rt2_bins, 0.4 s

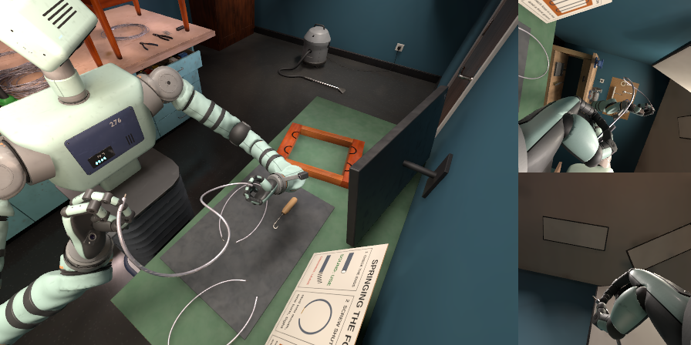R 464 -135 552, 70 57 42, -37 -21 90, 0, tips 15 32 91, 16 43 92, 6 38 52. L 475 119 341, -44 -43 79, -14 90 41, 0, tips 15 -32 91, 16 -43 92, 6 -38 53. Base. Camera 720 -182 834, -37 54 -76, 82 58 1

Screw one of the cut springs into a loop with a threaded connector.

0 141 126 116 130 139 126 254 128 128 128 128 128 128 128 128 128 120 124 137 153 87 114 253 128 128 128 128 128 128 128 128 128 128 128 128
